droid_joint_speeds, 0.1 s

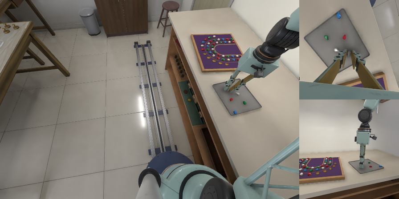R joints -2 30 126 0 24 -3, 626 18 31, 0 0 -100, -8 100 0, 21. Torso joints 34. Base. Camera 36 242 625, 41 23 -88, 50 -87 0

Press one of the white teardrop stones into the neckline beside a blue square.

[0.00, 0.00, 0.00, 0.00, 0.00, 0.00, 0.88, 0.000, 0.000, 0.000, 0.00]
